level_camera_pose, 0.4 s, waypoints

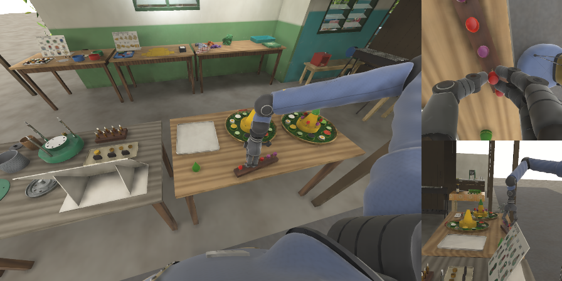R 216 672 484, 0 100 0, -3 0 -100, 11, tips 0 -18 176, 15 15 177, -15 16 178. Base. Camera 1549, 0 72 69, 100 0 0
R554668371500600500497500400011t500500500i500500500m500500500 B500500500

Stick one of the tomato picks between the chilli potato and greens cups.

R558653381500600500497500400000t500510496i500492497m500491497
